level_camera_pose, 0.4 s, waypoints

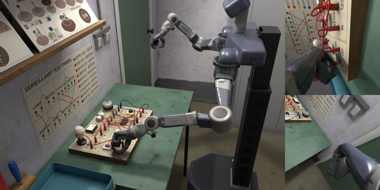R 80 604 1719, -1 100 0, -99 -1 -14, 10, tips 17 29 106, 17 65 108, 6 44 74, -10 40 66, -22 39 59. L -173 816 881, -52 62 -59, 75 0 -67, 0, tips 16 -37 105, 18 -57 108, 6 -45 63, -10 -43 56, -22 -42 51. Base. Camera 874, -2 50 87, 100 5 0
R520651680499600500401499486010t500500500i500500500m500500500r500500500l500500500 L457704470448562441575500433000t500500500i500500500m500500500r500500500l500500500 B500500500

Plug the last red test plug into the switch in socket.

L460705473452569446574500433000t503491495i502511494m500501500l501501501
